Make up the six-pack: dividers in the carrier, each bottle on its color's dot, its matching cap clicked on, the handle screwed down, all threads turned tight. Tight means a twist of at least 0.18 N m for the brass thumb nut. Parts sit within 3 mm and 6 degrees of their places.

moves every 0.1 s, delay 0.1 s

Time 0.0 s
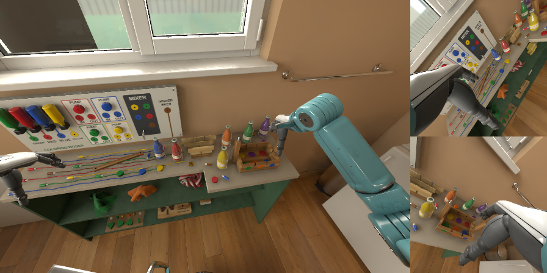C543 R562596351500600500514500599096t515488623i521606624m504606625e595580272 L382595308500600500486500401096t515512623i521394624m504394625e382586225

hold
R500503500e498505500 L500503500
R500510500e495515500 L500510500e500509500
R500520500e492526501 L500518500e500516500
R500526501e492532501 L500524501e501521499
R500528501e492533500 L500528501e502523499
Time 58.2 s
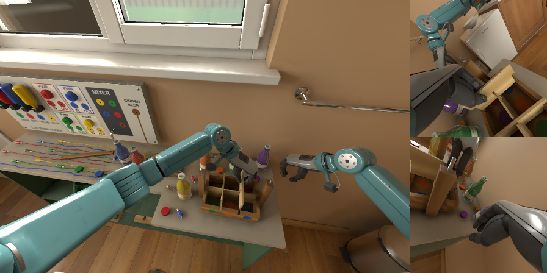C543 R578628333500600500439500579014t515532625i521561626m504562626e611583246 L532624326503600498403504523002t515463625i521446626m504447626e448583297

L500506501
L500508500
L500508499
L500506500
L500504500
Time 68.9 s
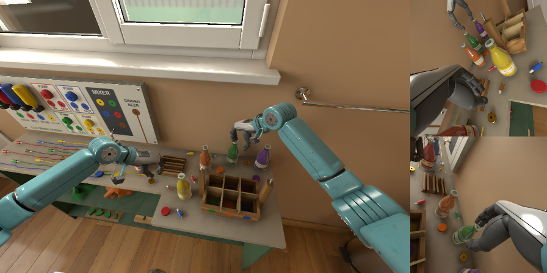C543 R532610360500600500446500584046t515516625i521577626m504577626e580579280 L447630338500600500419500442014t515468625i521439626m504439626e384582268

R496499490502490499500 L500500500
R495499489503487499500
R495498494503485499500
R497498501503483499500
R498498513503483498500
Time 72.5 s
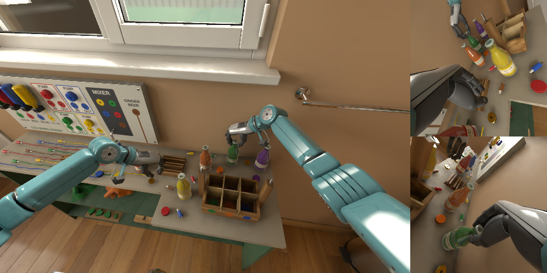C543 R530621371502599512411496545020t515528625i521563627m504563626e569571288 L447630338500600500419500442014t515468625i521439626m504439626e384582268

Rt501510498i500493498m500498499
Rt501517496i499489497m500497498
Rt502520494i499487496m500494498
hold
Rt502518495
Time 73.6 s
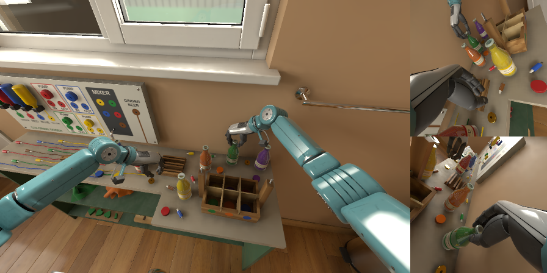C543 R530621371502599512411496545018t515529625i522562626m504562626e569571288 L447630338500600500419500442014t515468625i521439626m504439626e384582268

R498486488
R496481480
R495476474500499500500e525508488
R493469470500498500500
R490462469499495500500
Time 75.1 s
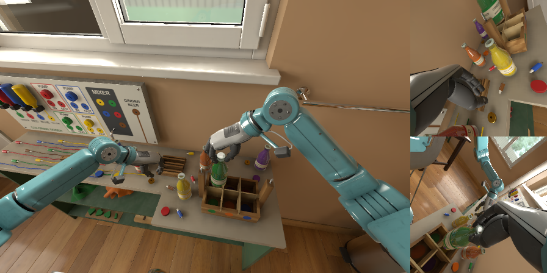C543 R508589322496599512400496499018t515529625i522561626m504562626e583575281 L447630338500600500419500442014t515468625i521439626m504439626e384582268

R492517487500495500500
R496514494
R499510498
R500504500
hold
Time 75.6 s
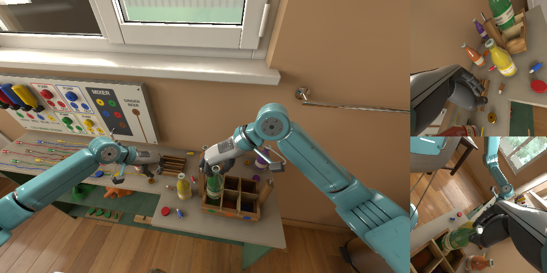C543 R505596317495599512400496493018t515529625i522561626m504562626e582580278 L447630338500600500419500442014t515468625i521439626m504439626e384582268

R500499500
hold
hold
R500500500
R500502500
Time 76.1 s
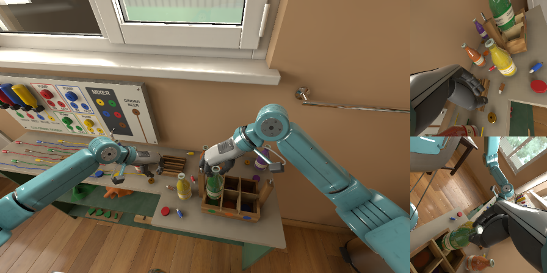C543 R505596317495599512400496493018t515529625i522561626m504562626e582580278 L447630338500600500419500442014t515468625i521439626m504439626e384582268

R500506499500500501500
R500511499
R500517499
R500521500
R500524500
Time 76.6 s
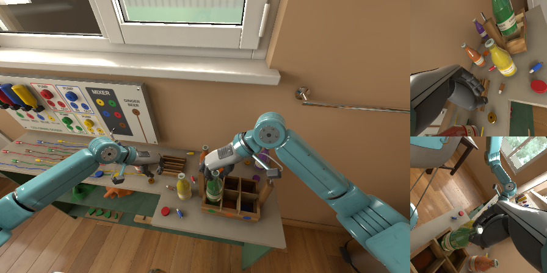C543 R505602316494599512400495493018t515529625i522561626m504562626e582582276 L447630338500600500419500442014t515468625i521439626m504439626e384582268

R500524500
R500523499
R500521499
R500516500
R500510500
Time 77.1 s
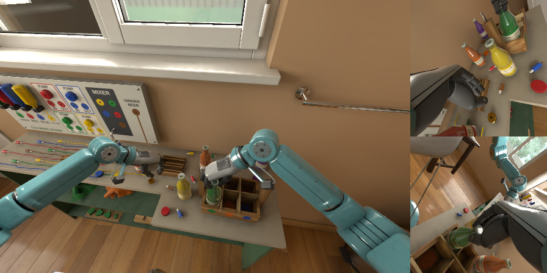C543 R505614316494599511400495493018t515529625i522561626m504562626e583587271 L447630338500600500419500442014t515468625i521439626m504439626e384582268

R500504500
hold
R500499500
hold
hold
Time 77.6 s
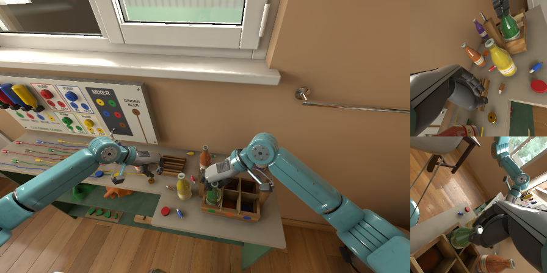C543 R505617316494599512400495493018t515529625i522561626m504562626e583588270 L447630338500600500419500442014t515468625i521439626m504439626e384582268

R500499500
R499500499
R499501499
R499502499
R500503500
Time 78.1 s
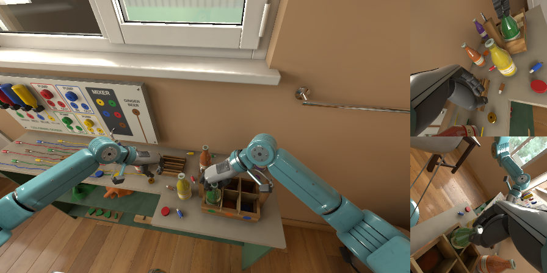C543 R505617316494599512400495493018t515529625i522561626m504562626e582588270 L447630338500600500419500442014t515468625i521439626m504439626e384582268

R500504500
R501505500
R501506499499500500500
R502506498
R501506498499499499500
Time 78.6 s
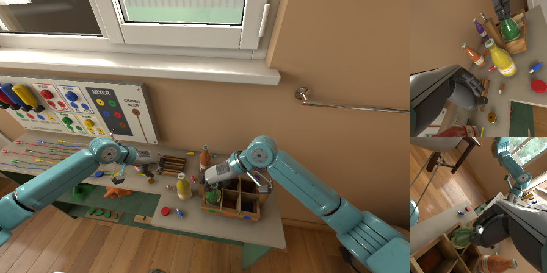C543 R505619317494599511400495493017t514529625i522561626m504562626e582589270 L447630338500600500419500442014t515468625i521439626m504439626e384582268

hold
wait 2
R501507499t502509498i499493498m500497499
Rt500499500i500499500m500499500
Ri500501500m500501500
Rt500499500i500502500m500502500
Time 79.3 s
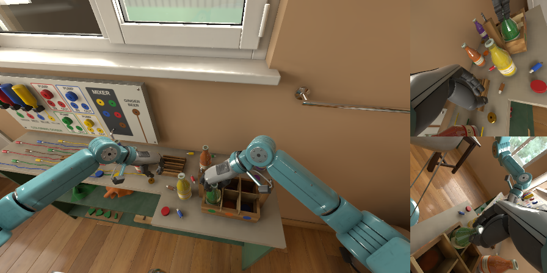C543 R505619317494599512400495492019t514528625i521561627m504562626e582589270 L447630338500600500419500442014t515468625i521439626m504439626e384582268

Rt500499500i500503500m500502500
R501501499t500498500i500503500m500503500
Rt501493499i500509499m500508499
Rt501494499i500509499m501510499
Rt501496500i500506499m501505500
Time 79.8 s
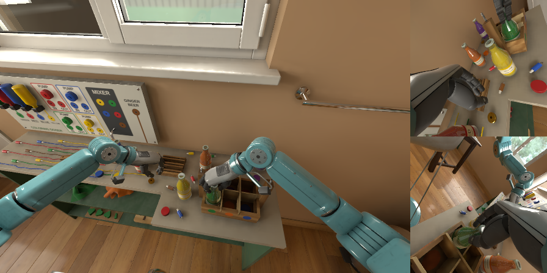C543 R505620316495599511400496492027t514525625i521566626m504568626e582589269 L447630338500600500419500442014t515468625i521439626m504439626e384582268

Rt501499500m500501500
Rm500498500
Rt500501500
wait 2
R500490500 L494495505t500505500i500495500m500495500
R502479500500501500500 L488490510t500510500i500490500m500489500
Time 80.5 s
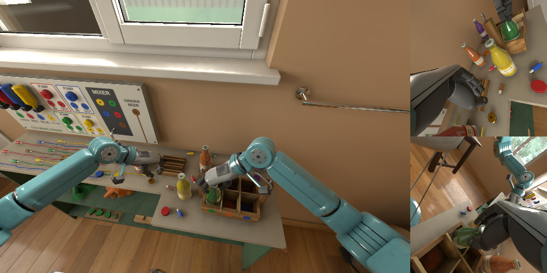C543 R505620316495599511400496492035t515522624i521572625m504572625e582589269 L447630338500600500419500442014t515468625i521439626m504439626e384582268

R511472498499505500500 L482484516500501500500t500515500i500485500m500485500
R523472494498509500500 L479482518i500489500
R536477490498513501500 L475478522500501500500
R545484488497517501500 L472475524500502500500
R549489488497519500500 L470474526
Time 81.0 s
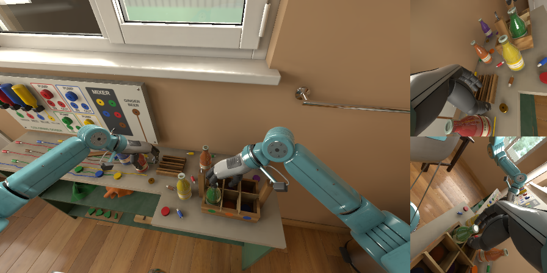C543 R514608314495599510400495504035t515522624i521572625m504572625e590586268 L438622346500600500418500443044t515482625i521424626m504424626e383577272

R550492487496519500500 L471476525500501500500
R550495487496518500500 L475479522500501500500
R550496487497518500500 L479483518
R550497487497519499500 L486491512500501501500
R550498487497519499500 L491498507
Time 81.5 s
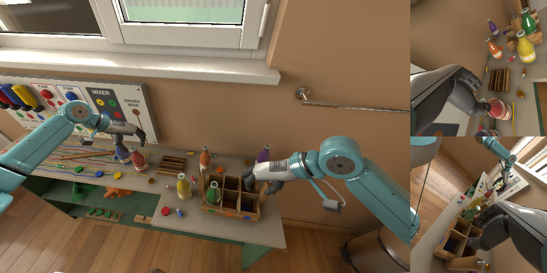C543 R540604307497600505407495537035t515522624i521572625m504572625e610582250 L424610358501600500417501445045t515483625i521423626m504423626e384571279

R549499487497519499500e528478457 L496501503
R548500488498518499500
R543503489498516499500 L500501500
R536506491498514499500
R526510494498510499500
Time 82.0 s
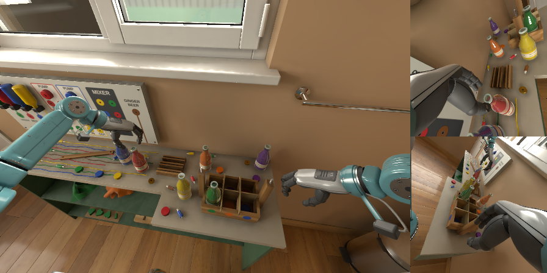C543 R564604300500600502424499565035t515522624i521572625m504572625e624569228 L422610360500600500416500445045t515483625i521423626m504423626e385571281

R518511496499506499500
R509508498500503500500
hold
hold
hold
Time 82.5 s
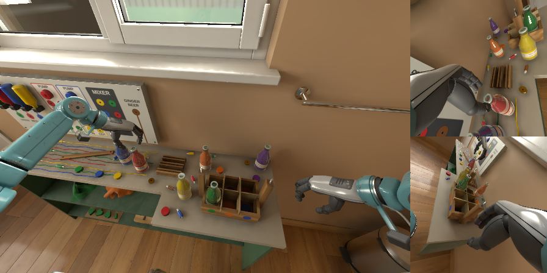C543 R573608298500600500431500573035t515522624i521572625m504572625e628562221 L422610360500600500416500445045t515483625i521423626m504423626e385571281

hold
L500501501
L500503501
L500509501
L500515500
L500519500
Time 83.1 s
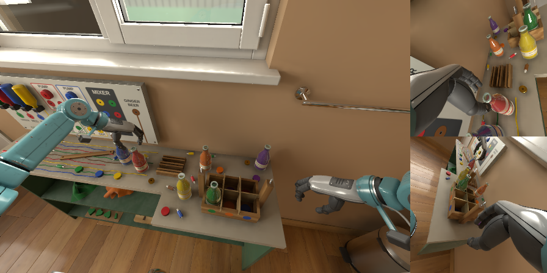C543 R572608298500600500431500573035t515522624i521572625m504572625e628563221 L421613360500600500416500445045t515483625i521423626m504423626e385571281

L500520500
L500518500
L500513500
L500507500
hold
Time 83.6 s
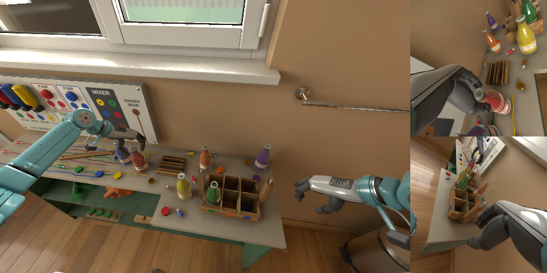C543 R572608298500600500431500573035t515522624i521572625m504572625e628563221 L421621360500600500416500445045t515483625i521423626m504423626e387574280

hold
Lt500496500i500504500m500504500
Lt500494500i500506500m500506500
Lt500494500i500506500
Lt500495500i500506500m500506500
Lt500496500i500506500m500506500
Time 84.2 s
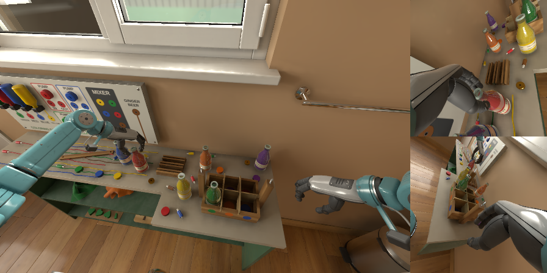C543 R572608298500600500431500573035t515522624i521572625m504572625e628563221 L422621360500600500416500445034t515478625i521429626m504429626e387575280

Lt500496500i500506500m500506500
Lt500495500i500506500m500506500
Lt500495500i500506500m500506500
Lt500495500i500502500m500506500
Lt500497499i500504499m500501499
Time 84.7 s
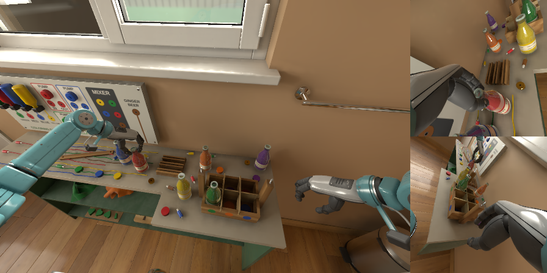C543 R572608298500600500431500573035t515522624i521572625m504572625e628563221 L422621360500600500416500445021t515473625i521437626m504437626e387575280

Lt500491497i500507497m500502498
Lt501488497i499509497m500503498
Lt501488497
Lt501488497m500504499
Li500509498
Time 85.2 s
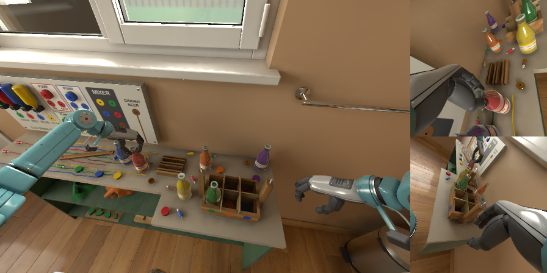C543 R572608298500600500431500573035t515522624i521572625m504572625e628563221 L422621360500600500416500445019t515471624i521438625m504438625e387575280

Lm500505498
Lt501487497i500510497
hold
Lt501487496
Lt501486496
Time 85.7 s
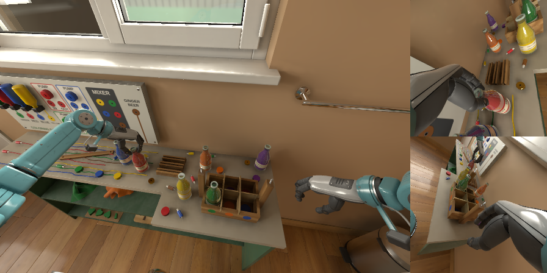C543 R572608298500600500431500573035t515522624i521572625m504572625e628563221 L422621360500600500416500445018t515471625i522438626m504438625e387575280

L500498500
L500493500t501485496i499510497
L500483500
L500472500t502484495i499511496m500505498
L501462500
L501455500
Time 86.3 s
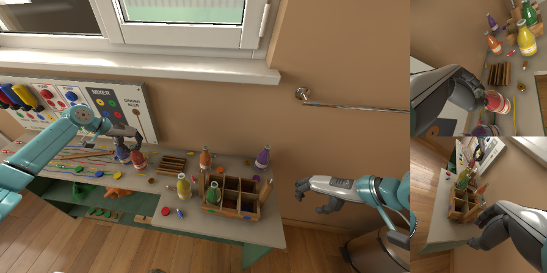C543 R573608298500600500431500573035t515522624i521572625m504572625e628563221 L422616360500600500416500445018t515471624i522438626m504438625e386573280

L503450500
L505447499
L510445497
L516446495
L524450494
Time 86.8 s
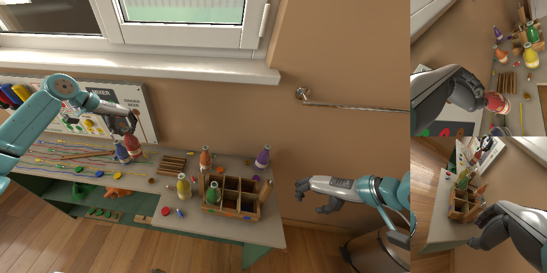C543 R573608298500600500431500573035t515522624i521572625m504572625e628563221 L424590360500600500416500445018t515471624i522438626m504438625e384564284

L531456492
L538463489
L544470488
L549478487
L552485486e518497516
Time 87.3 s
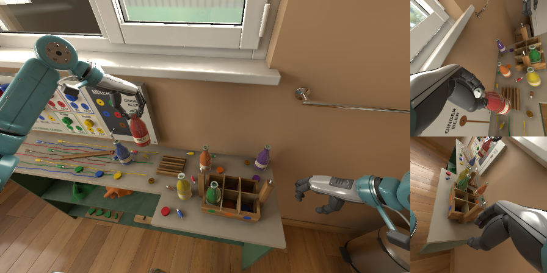C543 R573608298500600500431500573035t515522624i521572625m504572625e628563221 L441569355499600500416500445018t515471624i522438626m504438625e389559292

L553491485500499500500
L553496485
L554501485
L554504485
L553507485
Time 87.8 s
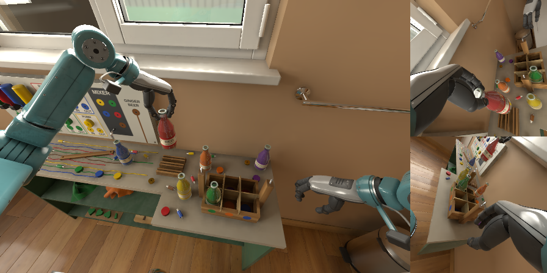C543 R573608298500600500431500573035t515522624i521572625m504572625e628563221 L468566348499600500417499444018t515471624i522438626m504438625e401559301

L553509485
L553510485
L553511485
L552512485500499500500
L552513485
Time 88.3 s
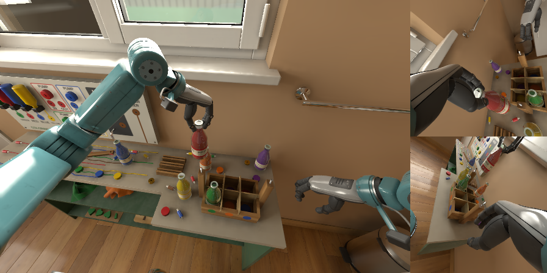C543 R572608298500600500431500573035t515522624i521572625m504572625e628563221 L495571340499600500417499444018t515471624i522438626m504438625e419562307

L552514485
L551516486
L550518486
L548520486
L542521487
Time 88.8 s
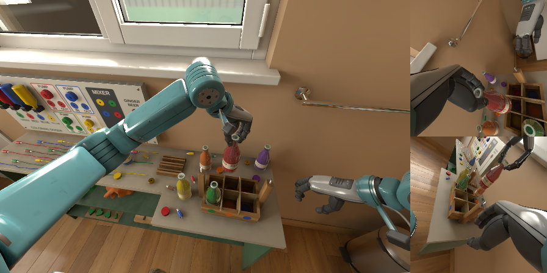C543 R572608298500600500431500573035t515522624i521572625m504572625e628563221 L522580332499600500417499444018t515471624i522438626m504438625e439565309

L535523490
L527523492
L518521495
L510517497
L504512499500499500500
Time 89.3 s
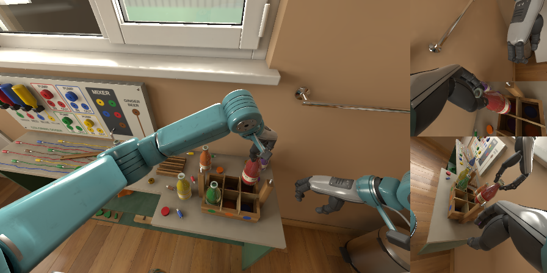C543 R572608298500600500431500573035t515522624i521572625m504572625e627563221 L539592328499600500417499444018t515471624i522438626m504438625e452569305

L501507499
hold
hold
hold
hold
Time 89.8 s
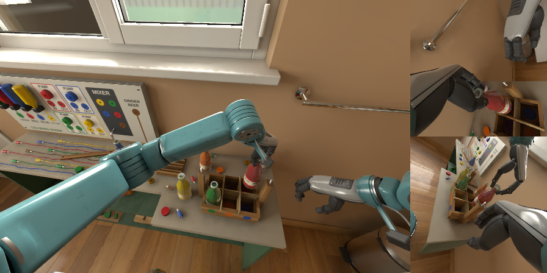C543 R572608298500600500431500573035t515522624i521572625m504572625e628563221 L540596327499600500418499443018t515471624i522438626m504438625e453571304

hold
L500500500501500499500
L500503500
L499509499501500499500
L499513499501500499500
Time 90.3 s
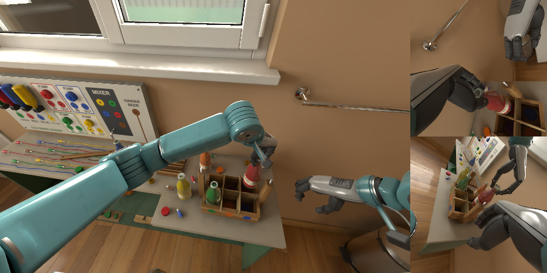C543 R572608298500600500431500573035t515522624i521572625m504572625e628563221 L540596327499600500418500443018t515471624i522438626m504438625e452572304

L500518499501500499500
L500520500i498512496m501505498
L500523500
L500523500
L500523500
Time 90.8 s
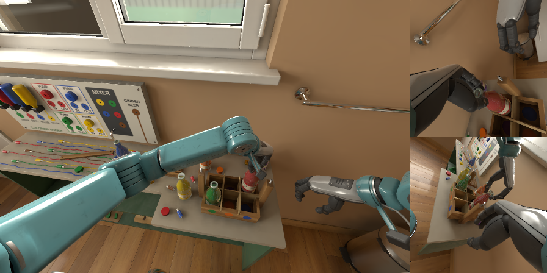C543 R572608298500600500431500573035t515522624i521572625m504572625e628563221 L540606327501600502418501443018t515471624i521438626m504438625e450577301

L500520500
L500515499
L500510500
hold
hold
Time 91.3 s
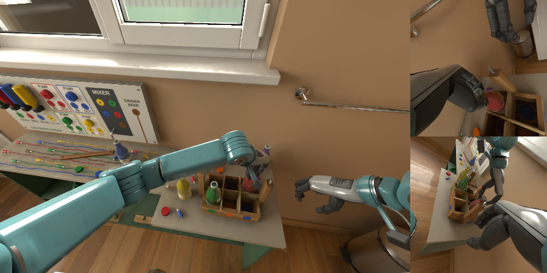C543 R572608298500600500431500573035t515522624i521572625m504572625e628563221 L540616327501600502418501443018t515471624i521438626m504438625e449581299

hold
hold
hold
L500500500
L500501500
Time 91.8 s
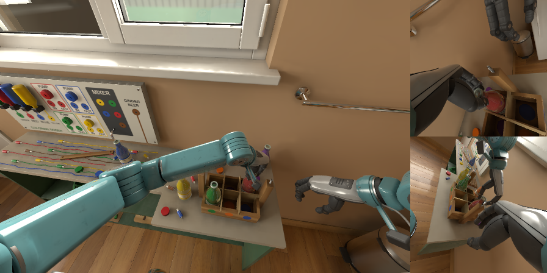C543 R572608298500600500431500573035t515522624i521572625m504572625e628563221 L540616327501600502418501443018t515471624i521438626m504438625e449581299

L500502500
L500502500
L500503499
L500504499
L499505500
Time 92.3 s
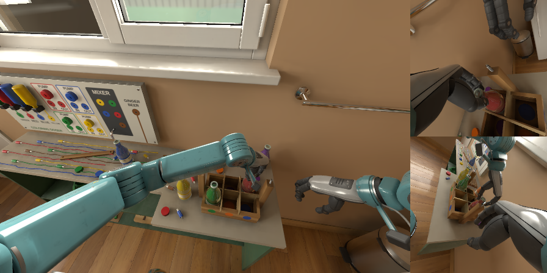C543 R572608298500600500431500573035t515522624i521572625m504572625e628563221 L540618327501600502418501443018t515471624i521438626m504438625e449582298

L498506500499500501500
L498506500
hold
hold
hold
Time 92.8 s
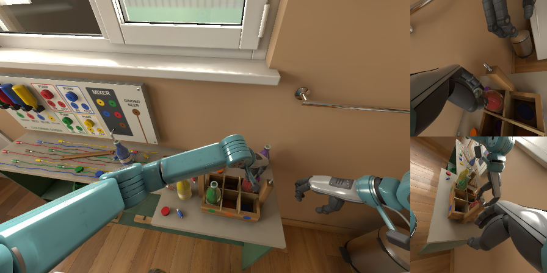C543 R573608298500600500431500573035t515522624i521572625m504572625e628563221 L540619327501600501418501443018t516471624i521438626m504438625e449582298

L498501500500500501500
L499498500501500500500e498497503
L500496501
L500495500
L500494500
L500495500
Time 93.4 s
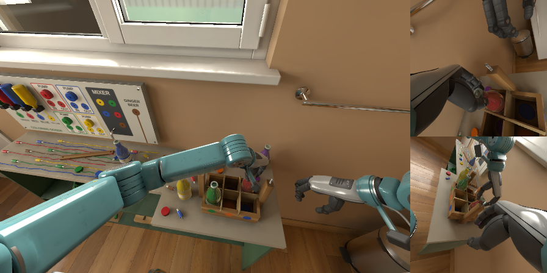C543 R572608298500600500431500573035t515522624i521572625m504572625e628563221 L540618327501600502418501443018t516471624i521438626m504438625e449581299

L500496500
hold
hold
L500500500t500484495
hold
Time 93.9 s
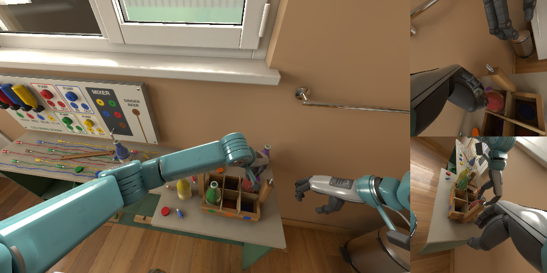C543 R572608298500600500431500573035t515522624i521572625m504572625e628563221 L540617327501600502418502443018t516471624i521438626m504438625e449581299

L500501501
L500501501
L500503500
L499506499
L498507499499500501500
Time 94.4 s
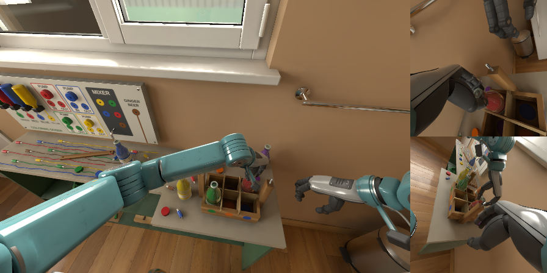C543 R572608298500600500431500573035t515522624i521572625m504572625e628563221 L540618328501600502418502443018t515471624i521438626m504438625e449581299

L498505500
L498505500
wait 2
L498506500t501492498i500506498m500503499
Lt500501500i500501500m500501500
Li500499500m500499500
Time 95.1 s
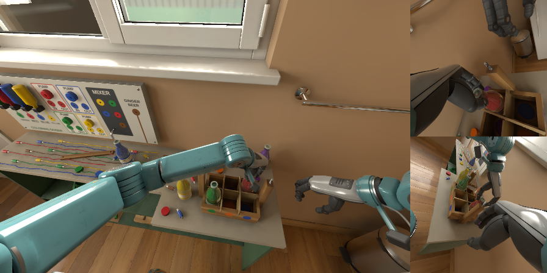C543 R572608298500600500431500573035t515522624i521572625m504572625e628563221 L540619328501600501418501443019t515471624i521438626m504438625e449581299

Lt500501500i500498500m500498500
Lt500501500i500498500m500497500
Lt500503500i500497500m500497500
Lt500507500i500491500m500492500
Lt500505500i500491499
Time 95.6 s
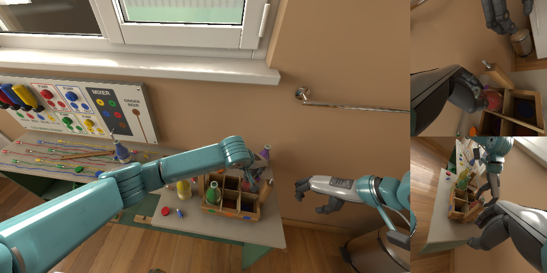C543 R572608298500600500431500573035t515522624i521572625m504572625e628563221 L539621327500600501418500443026t515474624i521433626m504434625e449582298

Li500495499
Li500499500
Li500501500
hold
Li500501500
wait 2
L500490500
L499478500t500503500i500497500m500497500
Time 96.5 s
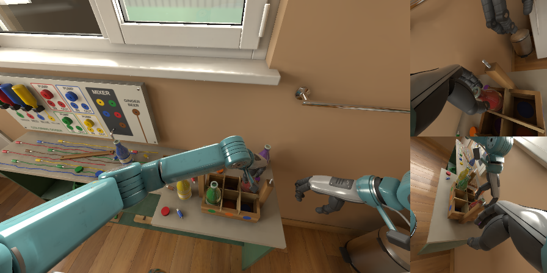C543 R573608298500600500431500573035t515522624i521572625m504572625e628563221 L539620327500600501418500443036t515479624i521428625m504428625e449582298

L495468502t500505500i500495500m500495500
L487465504500499500500i500496500m500496500
L474466508500498500500
L461472512
L453480515499498500500
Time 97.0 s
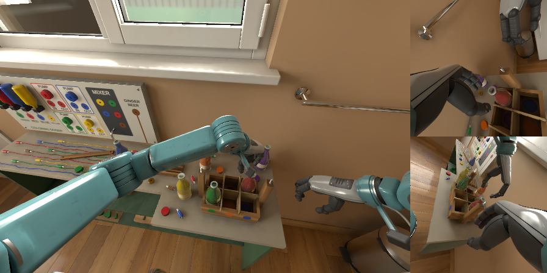C543 R572608298500600500431500573035t515522624i521572625m504572625e627563221 L532604330500600501419501442045t515483624i521423625m504423625e445577302

L450487516499497500500
L449493516e456494499
L448496516500498501500
L448498516500497501500
L448500516500497500500
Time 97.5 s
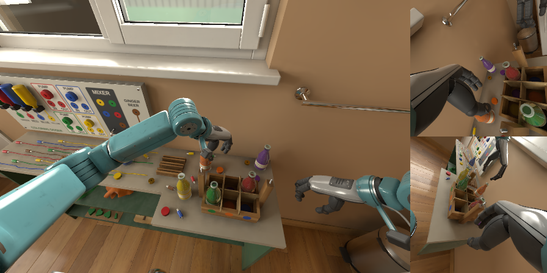C543 R573608298500600500431500573035t515522624i521572625m504572625e628563221 L505599338500600501421501439045t515483624i521423625m504423625e423574303

L448501516500497500500
L448502516
L448503516499498500500
L448504516499497500500
L448505516500497500500
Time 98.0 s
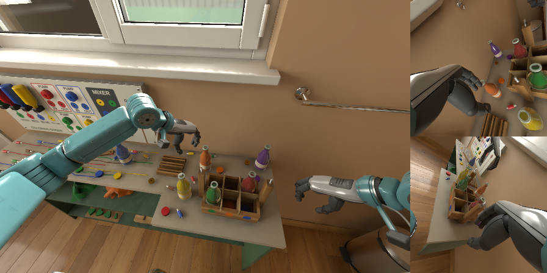C543 R573608298500600500431500573035t515522624i521572625m504572625e628563221 L479600346500600500424501435045t515483624i521423625m504423625e402572295

L449506516500498500500
L449506516500498501500
L448506516500497501500
L448505517500497500500
L448506516500497500500
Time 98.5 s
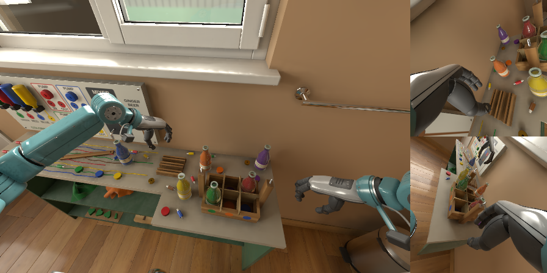C543 R572608298500600500431500573035t515522624i521572625m504572625e628563221 L452603354500600501427500432045t515483624i521423625m504423625e388568287

L448506516
L448506516500498500500
L449506516499497500500
L449506516500497500500
L449505516500497500500
